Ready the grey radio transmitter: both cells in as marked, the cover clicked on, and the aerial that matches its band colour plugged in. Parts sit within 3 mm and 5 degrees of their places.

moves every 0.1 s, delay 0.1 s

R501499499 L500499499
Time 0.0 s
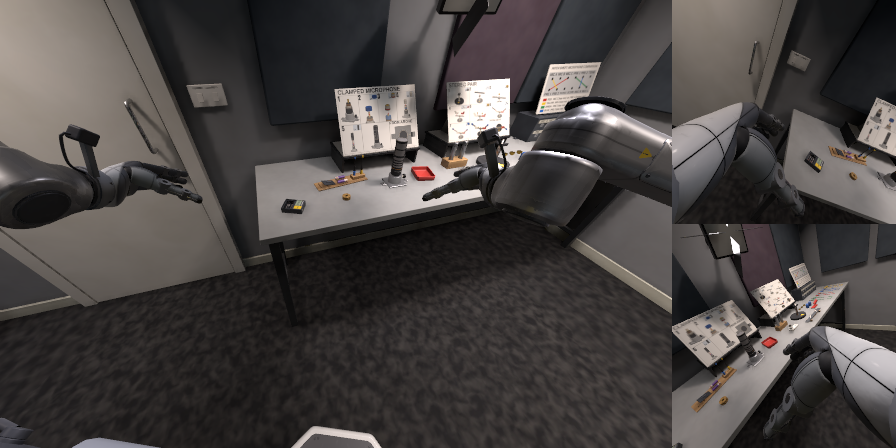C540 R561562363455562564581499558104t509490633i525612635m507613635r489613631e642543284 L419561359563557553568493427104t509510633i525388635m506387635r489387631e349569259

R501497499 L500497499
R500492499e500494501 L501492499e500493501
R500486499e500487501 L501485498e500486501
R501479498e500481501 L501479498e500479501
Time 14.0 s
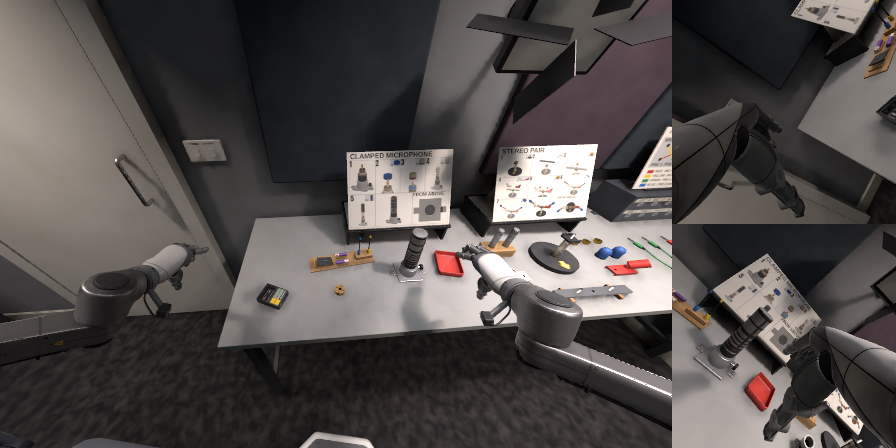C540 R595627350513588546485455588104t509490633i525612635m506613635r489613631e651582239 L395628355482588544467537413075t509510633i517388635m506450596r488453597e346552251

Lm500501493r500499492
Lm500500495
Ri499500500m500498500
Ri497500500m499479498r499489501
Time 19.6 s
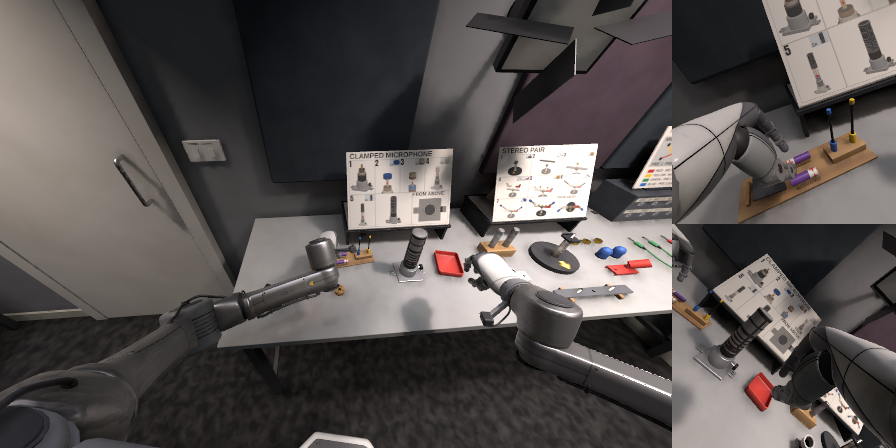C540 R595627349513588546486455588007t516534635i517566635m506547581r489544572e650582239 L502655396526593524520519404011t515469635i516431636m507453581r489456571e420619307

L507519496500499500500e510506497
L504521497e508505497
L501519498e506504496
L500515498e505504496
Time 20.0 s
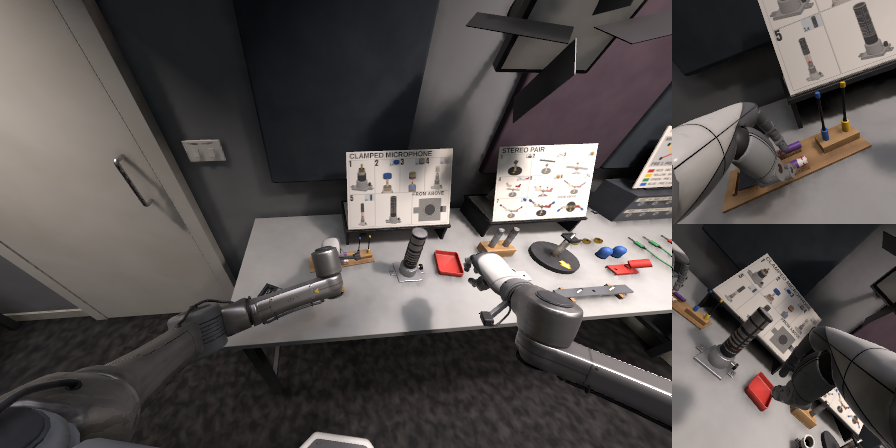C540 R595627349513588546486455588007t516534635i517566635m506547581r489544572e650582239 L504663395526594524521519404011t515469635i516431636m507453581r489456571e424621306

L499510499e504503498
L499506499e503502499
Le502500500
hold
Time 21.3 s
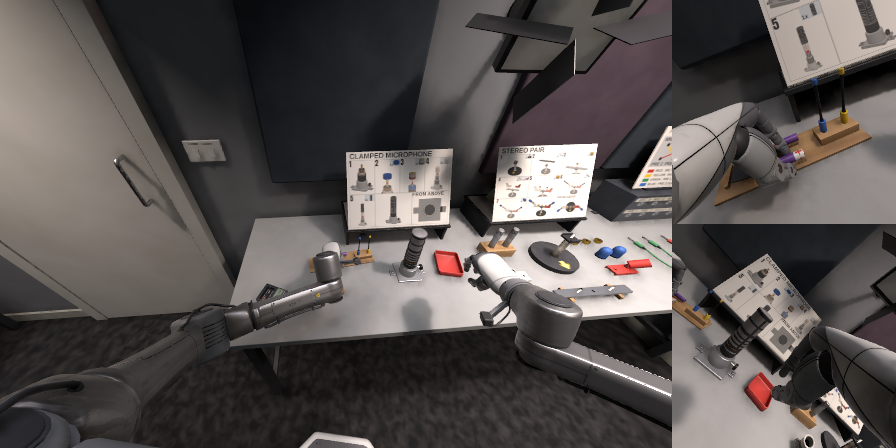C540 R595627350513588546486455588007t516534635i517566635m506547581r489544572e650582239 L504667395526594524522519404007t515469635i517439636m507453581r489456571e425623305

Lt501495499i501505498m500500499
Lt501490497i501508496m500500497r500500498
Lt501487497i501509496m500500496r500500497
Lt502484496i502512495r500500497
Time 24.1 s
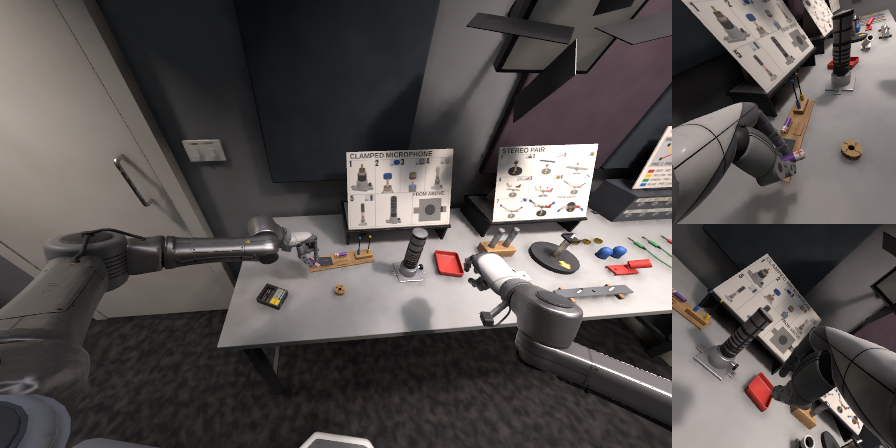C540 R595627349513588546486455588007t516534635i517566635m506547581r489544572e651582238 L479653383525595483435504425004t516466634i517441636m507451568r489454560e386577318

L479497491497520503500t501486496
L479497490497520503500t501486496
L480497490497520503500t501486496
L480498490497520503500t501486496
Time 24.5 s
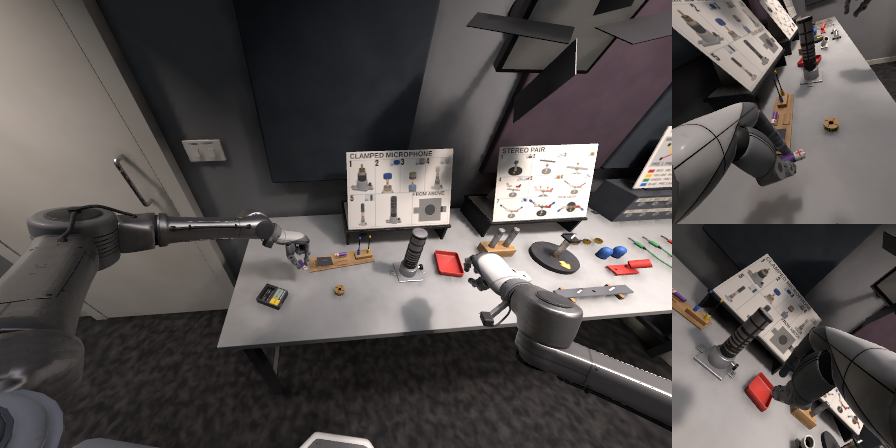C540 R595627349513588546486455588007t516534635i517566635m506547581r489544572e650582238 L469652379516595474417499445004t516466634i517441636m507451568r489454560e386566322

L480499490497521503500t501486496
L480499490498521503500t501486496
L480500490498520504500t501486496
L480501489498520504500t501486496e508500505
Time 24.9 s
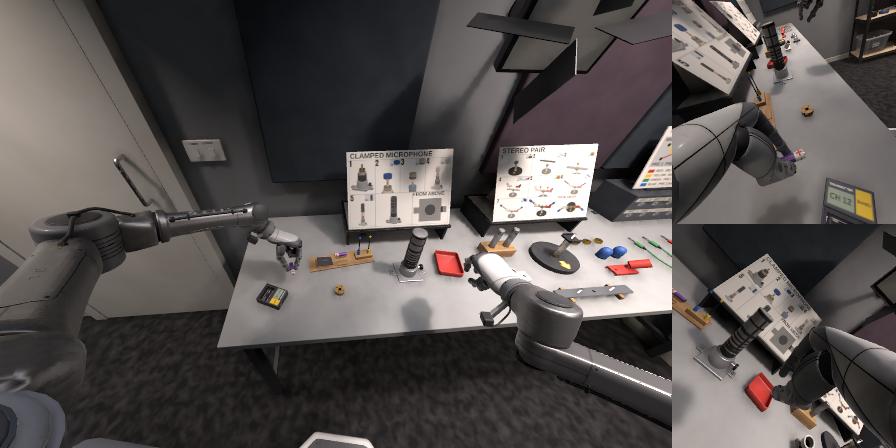C540 R595627349513588546486455588007t516534635i517566635m506547581r489544572e650582238 L461652375504595469405495471004t516466634i517441636m507451568r489454560e386568321

L480502489499520504500t501486496e509499507
L480503489499520504500t501486496
L480504490499520504500t501486496
L481505490500520504500t501486496
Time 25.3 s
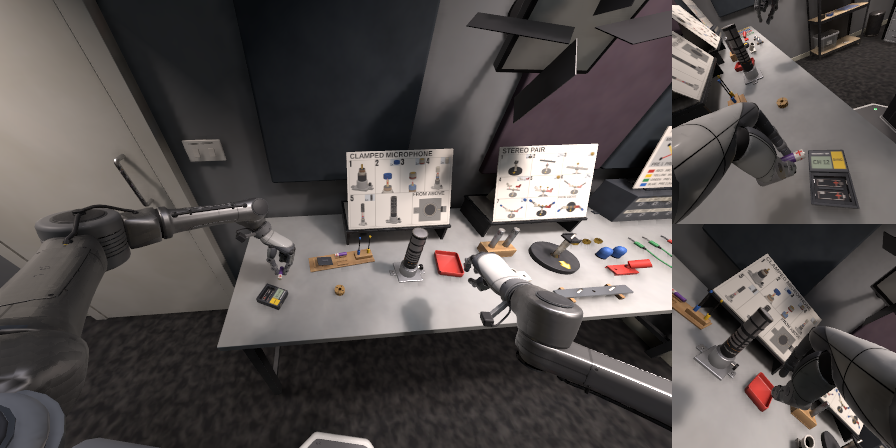C540 R595627349513588546486455588007t516534635i517566635m506547581r489544572e650582238 L452653371490595469401489498004t516466634i517441636m507451568r489454560e388567323

L482507491500520504500t501486496
L484509491500519504500t501486496
L488510493500516503500t501486496
L492509494500512502500t501486496
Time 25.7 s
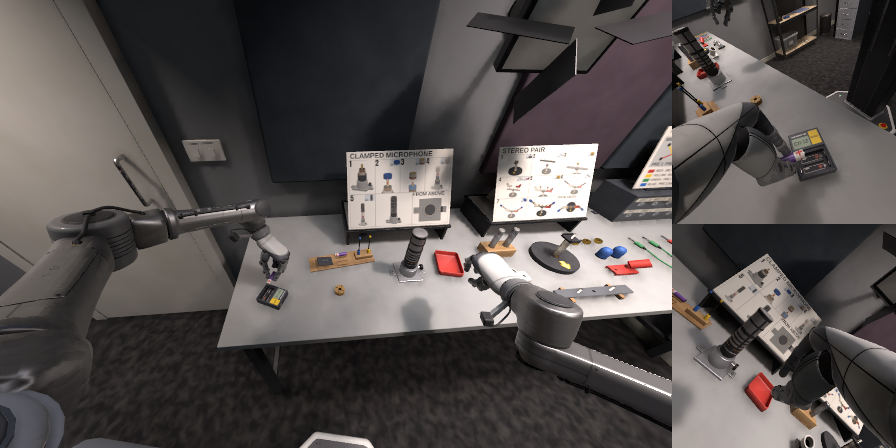C540 R595627349513588546486455588007t516534635i517566635m506547581r489544572e650582238 L445657368478594474404485524004t516466634i517441636m507451568r489454560e390569324

L496507496500508502500t501490498i502509497
L498504498500505502500t500493498i501506498m500501501r500500501
Lt500493498m500501502r500501502
Lt500493498i501507498m500501503r500501503
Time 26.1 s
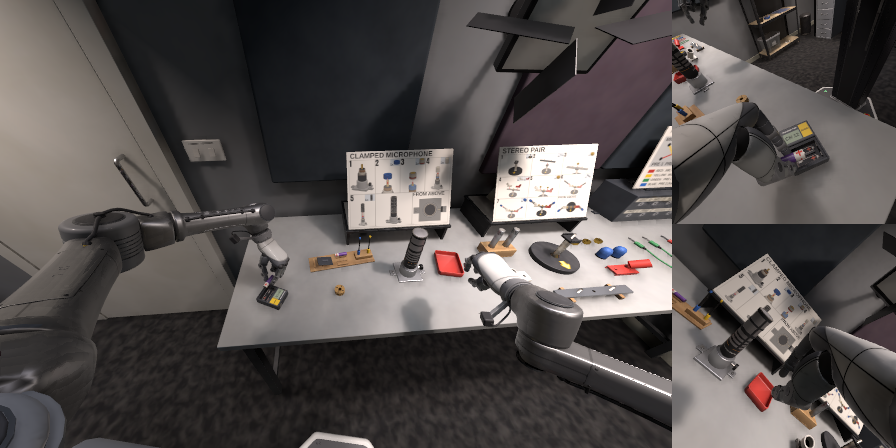C540 R595627349513588546486455588007t516534635i517566635m506547581r489544572e650582238 L443660367474593476408483534004t516466635i518441636m507452569r489454561e392571325

Lt500493499
Lt500493499
Lt500493498m500500501r500500501
Lt500493498
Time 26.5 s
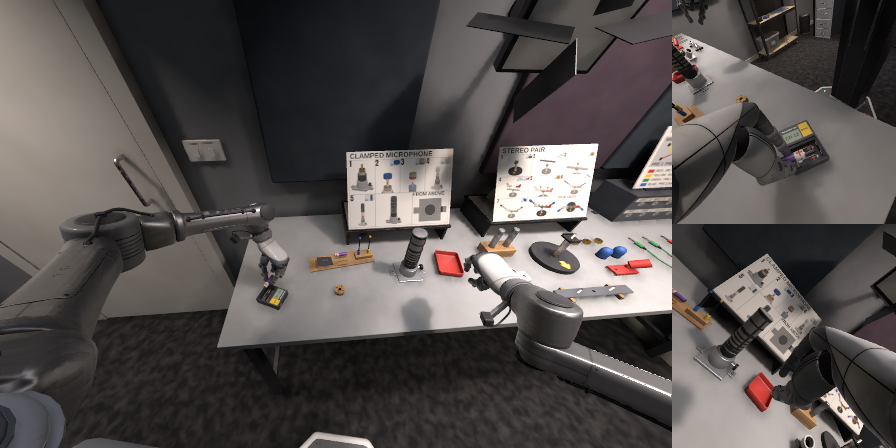C540 R595627349513588546486455588007t516534635i517566635m506547581r489544572e650582238 L443660367473593476408483535004t516467635i518441636m507452571r489455563e393571325

hold
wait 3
L500500499
hold
hold
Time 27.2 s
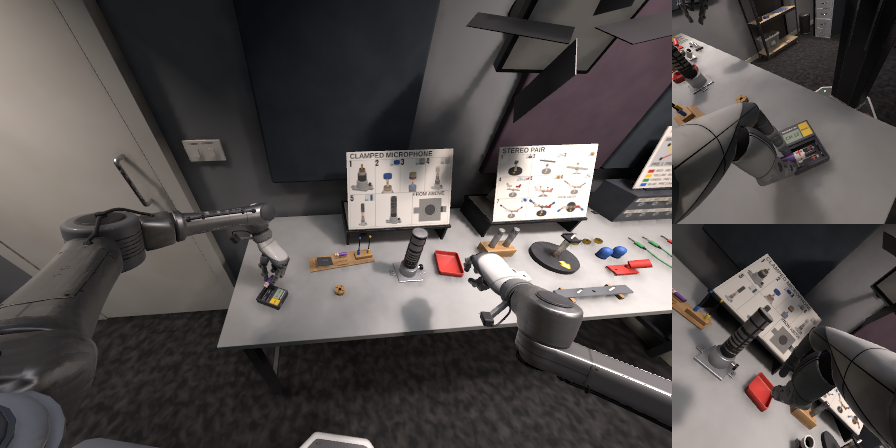C540 R595627349513588546486455588007t516534635i517566635m506547581r489544572e650582238 L443660367473593476408483534004t516466635i518441636m507452572r489455564e393571325

hold
L499499497
L498499494
L495499490500499500500
L494500486500498500500e490496494
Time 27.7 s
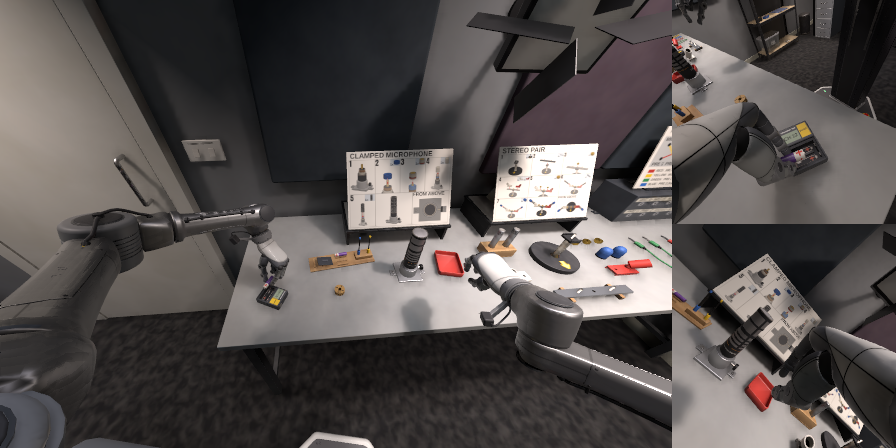C540 R595627349513588546486455588007t516534635i517566635m506547581r489544572e650582238 L443660366473593476408482534004t516466635i518441636m507452572r489455564e392571324

L493503486500497499500e490498494
L494506487
L496508491499499500500
L498508496
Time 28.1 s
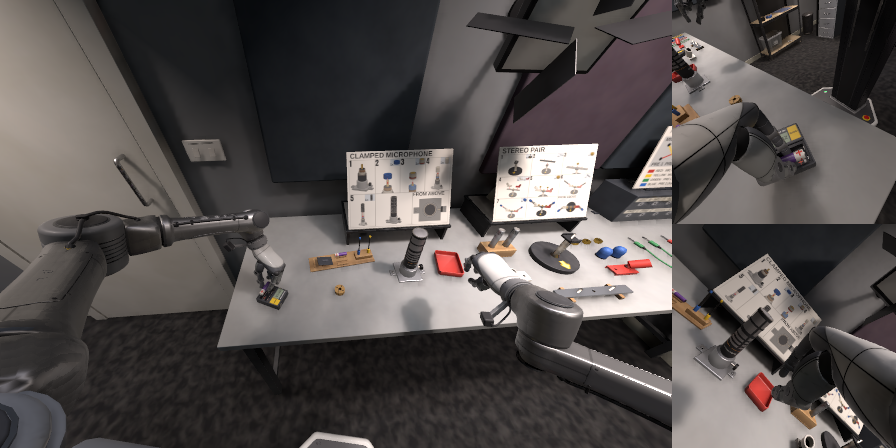C540 R595627349513588546486455588007t516534635i517566635m506547581r489544572e651582238 L441662361475594475407483532004t516466635i518441636m507452572r489455564e387570322

L500506499500499500500
L500504500
L499501499
Lt500495499i500505499
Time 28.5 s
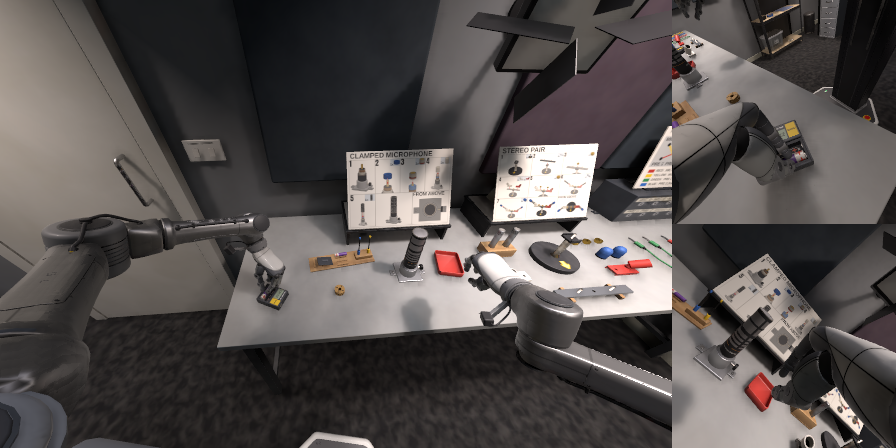C540 R595627349513588546486455588007t516534635i517566635m506547581r489544572e650582238 L440664360475593475406483531000t516463634i518446635m507452572r489455564e388571321

Lt500494498i500505498m500500499
Lt501493498i501506498m500500498r500500499
Lt501492498i501506498m500499497r500499498
Lt501490497i501507497r500499497
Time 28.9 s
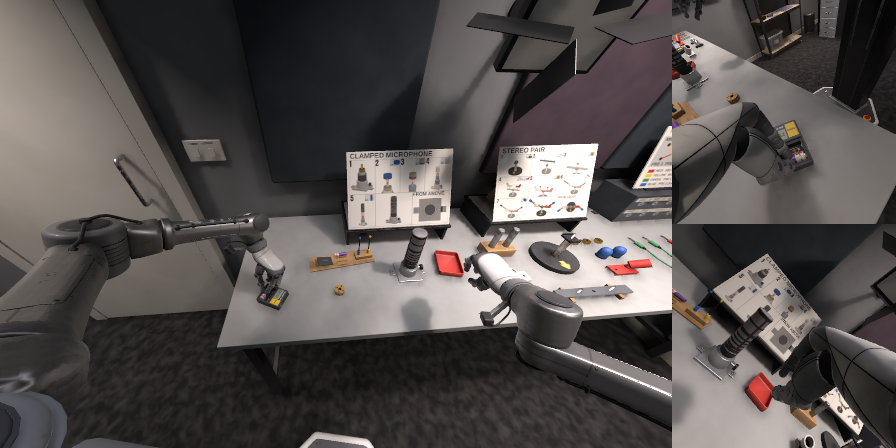C540 R595627349513588546486455588007t516534635i517566635m506547581r489544572e650582238 L440664360475593475406483531000t516463634i518447635m507452571r489455563e387571321

Lt501489497i502508497
Lt501489497m500500499
Lt501490497i501507497
Lt500493498i500502498m500501502r500501502
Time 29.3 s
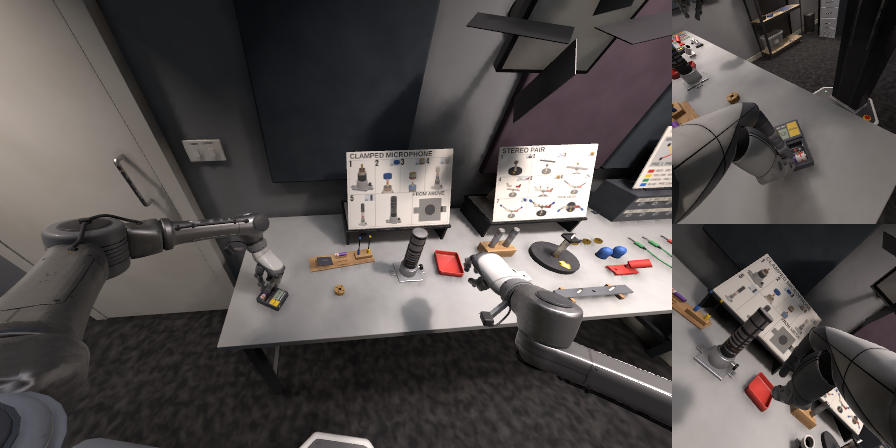C540 R595627349513588546486455588007t516534635i517566635m506547581r489544572e650582238 L440664360475593475406483531000t516462634i520448635m507451569r489454561e387571321

L499499499t500500499i499492500m500500506r500502506
L499497499t499504500i497485501m500503509r500503508
L500496499501500499500i497485502m500501508r500502507
L499495499503501497500i498491501m500501504r500500505
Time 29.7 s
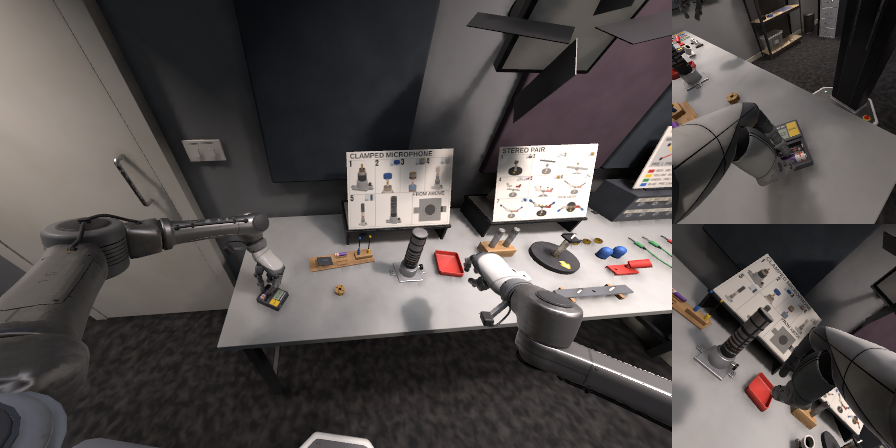C540 R595627349513588546486455588007t516534635i517566635m506547581r489544572e651582238 L440663360475593475406483531003t516464634i517437635m507454576r489457568e387571321

L498496498505501495500i500497500m500499502
L497496496507501492500
L496496496509501490500m500500501
L496496496511502489500
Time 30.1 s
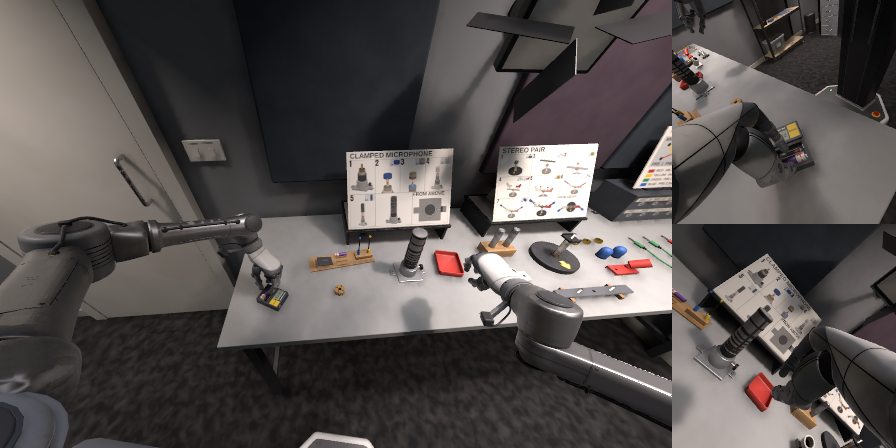C540 R595627349513588546486455588007t516534635i517566635m506547581r489544572e650582238 L440662360482597483406488531008t516467634i517432635m507453580r489456572e383570318

L495496496511501489500
L496497497509500490500
L497497498507499492500
L499499498504495495500
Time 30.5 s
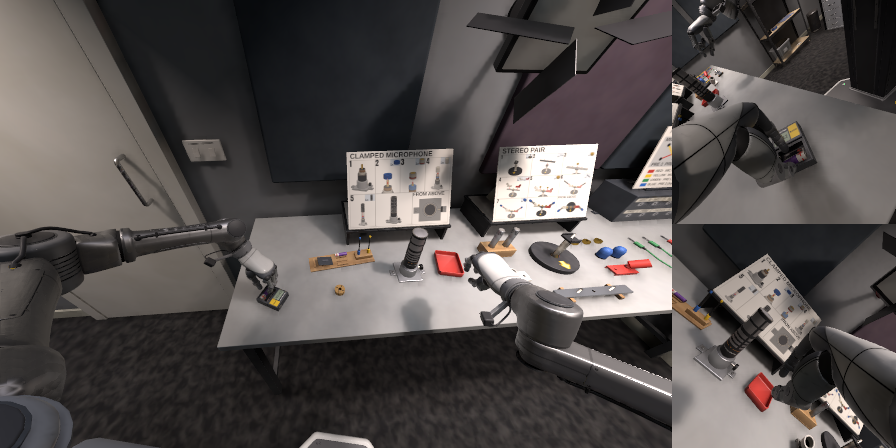C540 R595627350513588546485455588007t516534635i517566635m506547581r489544572e651582239 L439661360496600497405497531008t516467634i517432635m507453580r489456572e374570310

L499499499502488497500e491496491
L500499499501477499500
L498499499501468500500
L499500498501464500500
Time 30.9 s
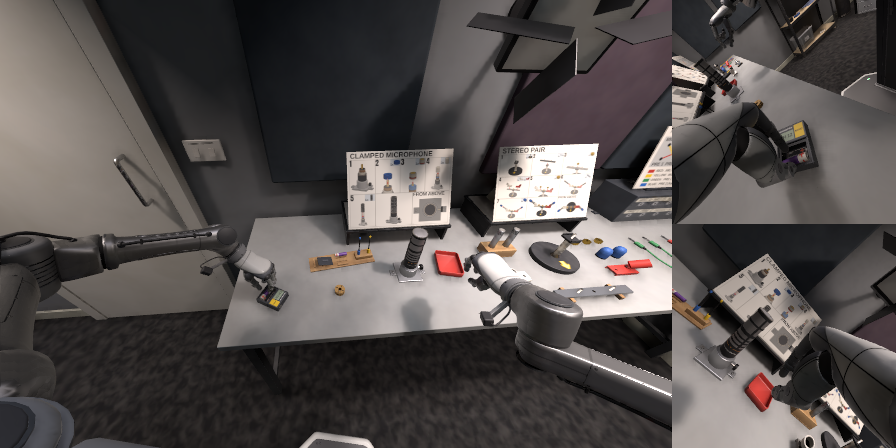C540 R595627349513588546486455588007t516534635i517566635m506547581r489544572e651582238 L439661360499600500400499508008t516467634i517432635m507453580r489456572e370568305

L499500498501463500500
L501499498501464499500e486511476
L503499498501463499500e486538463
L501500497501461499500
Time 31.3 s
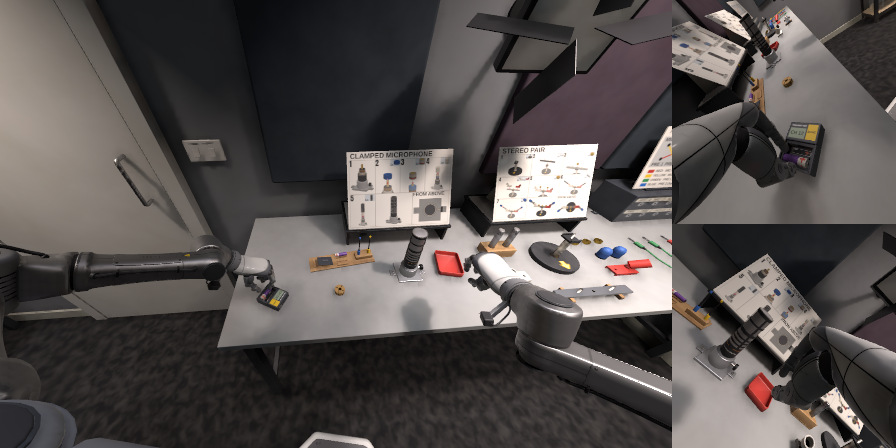C540 R595627350513588546486455588007t516534635i517566635m506547581r489544572e650582239 L439661360499600499409499458008t516467634i517432635m507453580r489456572e363566298

L500499498502459499500
L499499499502457500500
L499501500502461500500
L499502501502471500500
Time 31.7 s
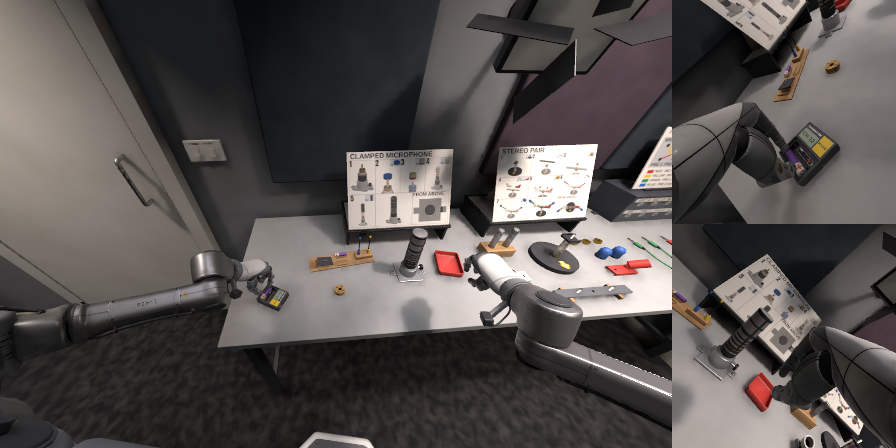C540 R595627350513588546485455588007t516534635i517566635m506547581r489544572e651582239 L439661359500600499446499416008t516467634i517432635m507453580r489456572e362586282

L500505500501483500500
L500508499
L499510499
L499510498
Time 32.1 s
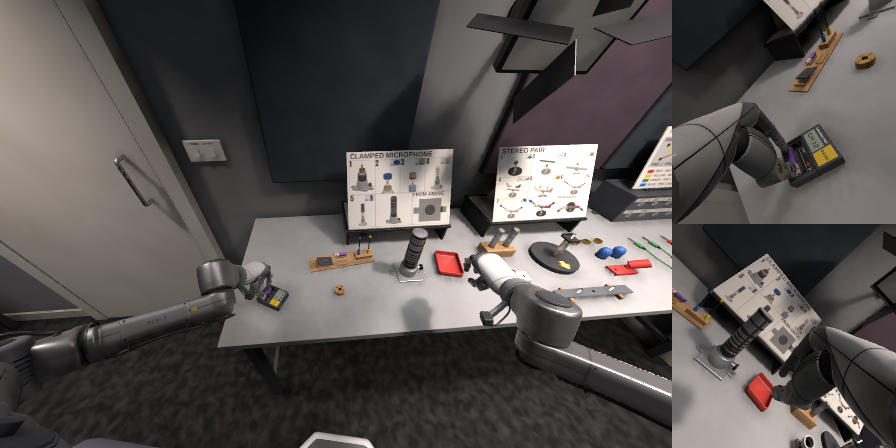C540 R595627350513588546486455588007t516534635i517566635m506547581r489544572e650582239 L439663360501600500465500406008t516467634i517432635m507453580r489456572e365598277

L499510498
L499508498
L498508498
Lt500493498i500506498m500500499r500500499
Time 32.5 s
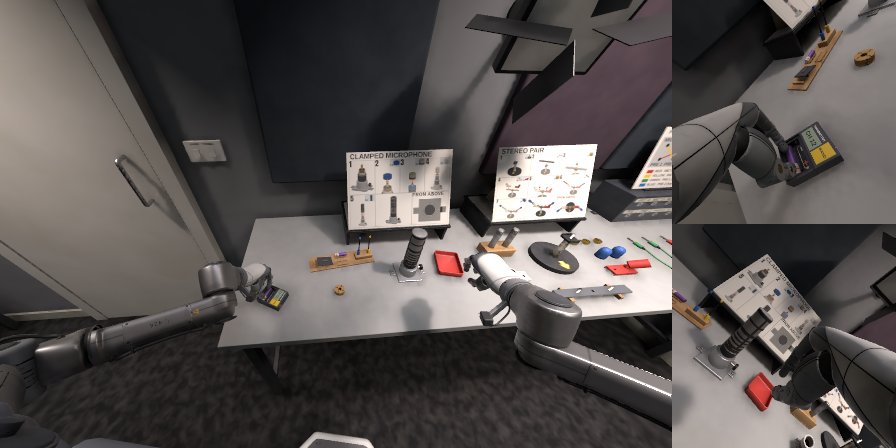C540 R595627350513588547486455588007t516534635i517566635m506547581r489544572e650582240 L439665360500600501465501406008t516467634i517432635m507453580r489456572e366599277

Lt501487496i502513496m500500496r500500497
Lt502480494i503519494
Lt502479493i503517493m500500496r500500497
Lt498511504i498488504m500500502r500500502
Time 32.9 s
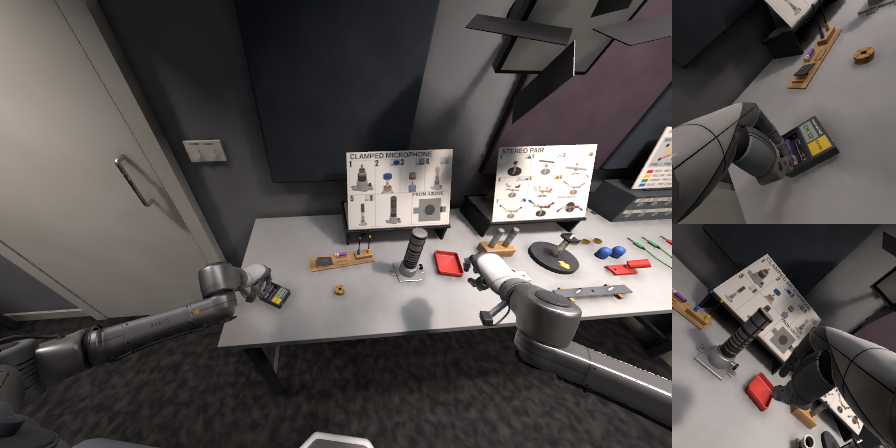C540 R595627350513588546486455588007t516534635i517566635m506547581r489544572e650582240 L439665360500600500465500406000t518456631i519444632m507453576r489456569e366599277

Lt497514504
Lt497518504i498487503m500500503
L499503498t497519504i498486503m500500502
L499498498500499500500t497520504i498485503
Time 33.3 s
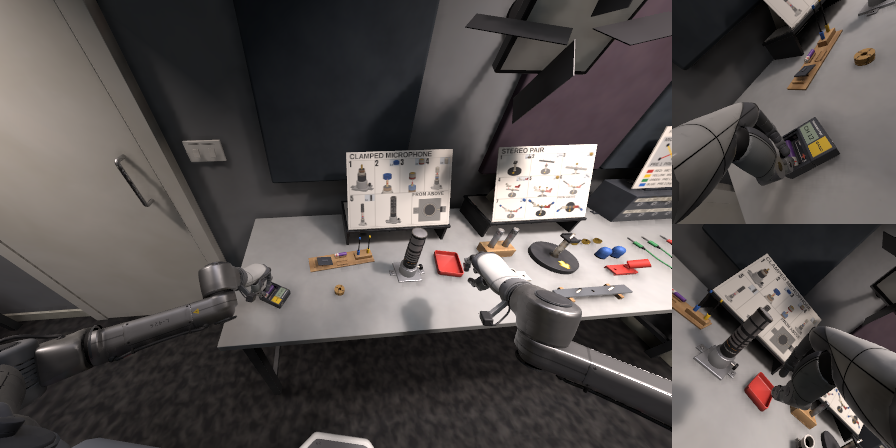C540 R595627350513588546486455588007t516534635i517566635m506547581r489544572e650582239 L439665360500600500464500407000t517461632i518438633m507453579r489456571e366599277

L500490499500498500500t497518503i498487503
L506482504500497498500i498491502
L517476511500494495500t499503500i499498500
L529477518501491493500t501492499i500504499
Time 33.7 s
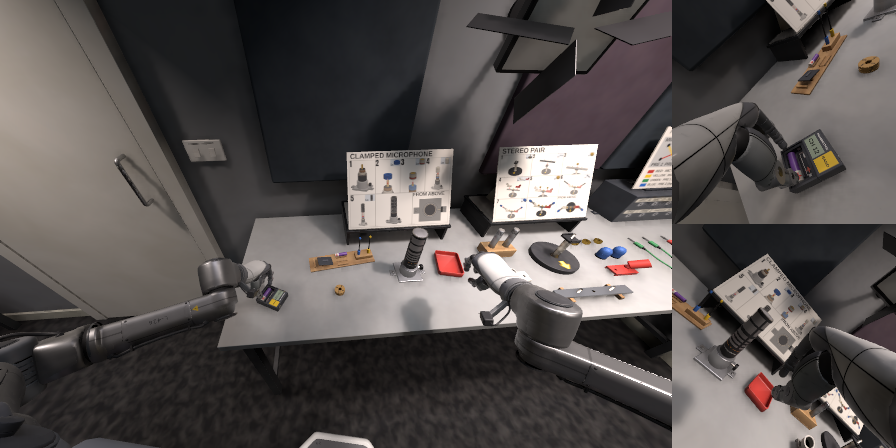C540 R595627350513588546486455588007t516534635i517566635m506547581r489544572e651582239 L441660361502600500468501405025t513480636i515424637m507453580r489456571e366599277

L538481525502489492500t502490499i501506499
L542486529502489491500
L544490529503489490500t501496499
L545494529503488490500
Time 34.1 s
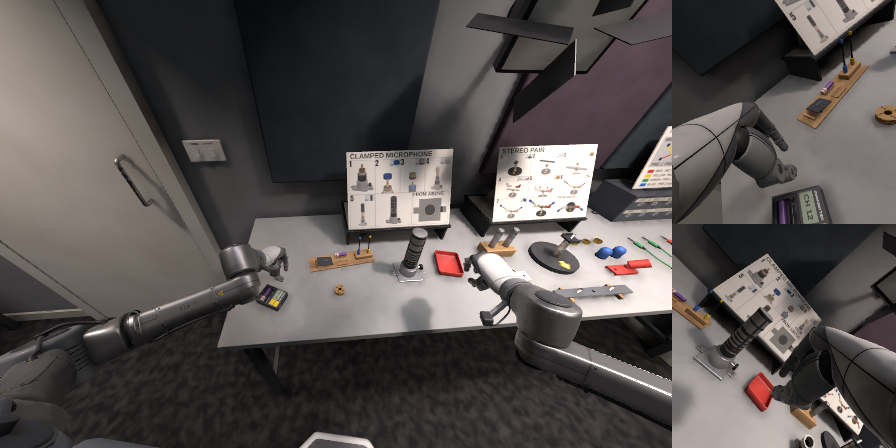C540 R595627350513588546486455588007t516534635i517566635m506547581r489544572e650582239 L457653372514599503483506402013t515470635i516430636m507453580r489456571e376606285

L545496529504488491500e547526520
L545497529505488491500e548523519
L545500529505489491500
L544504528505489491500
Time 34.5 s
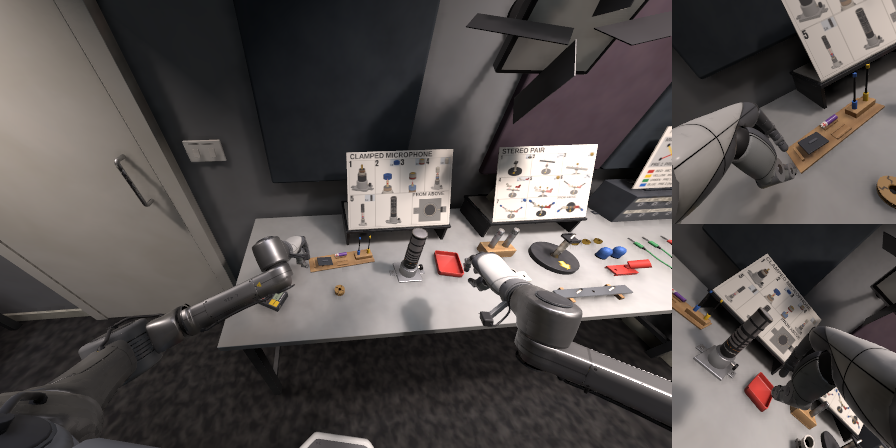C540 R595627350513588546486455588007t516534635i517566635m506547581r489544572e650582239 L476652384526596511501511401011t515469634i516430636m507453580r489456571e394617294

L542508527506490492500
L535512522506491493500
L527514516505492494500
L517513510504494496500
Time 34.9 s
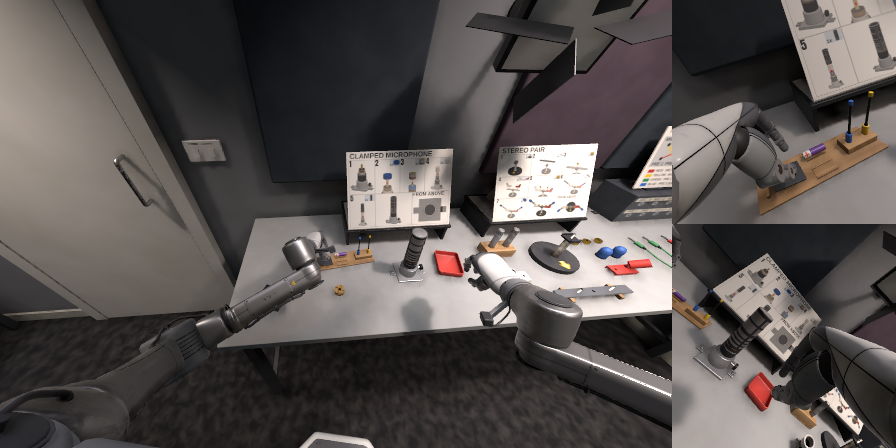C540 R595627350513588546486455588007t516534635i517566635m506547581r489544572e650582239 L492655395534592521515517403011t515469634i516430636m507453580r489456571e414625297

L508511505503496498500
L501506501
L499503499
L499500499
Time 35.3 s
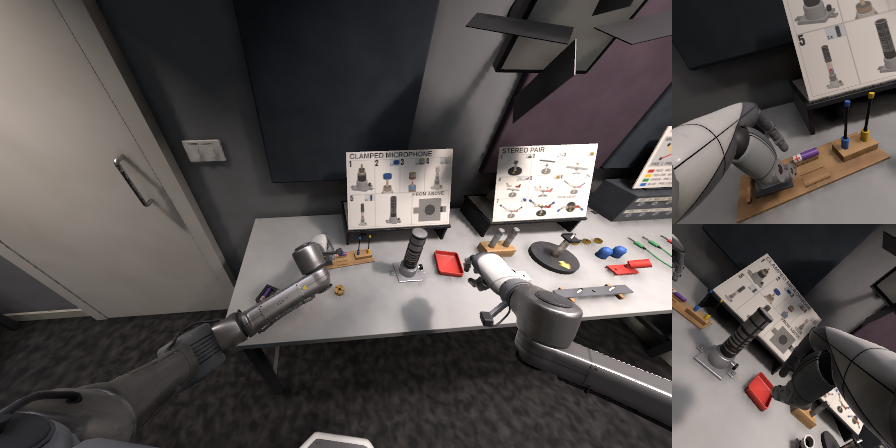C540 R595627350513588546486455588007t516534635i517566635m506547581r489544572e650582239 L496659398536590525520519404011t515469634i516430636m507453580r489456571e422628296

hold
hold
L501499501
L504500503500500499500
L509501508
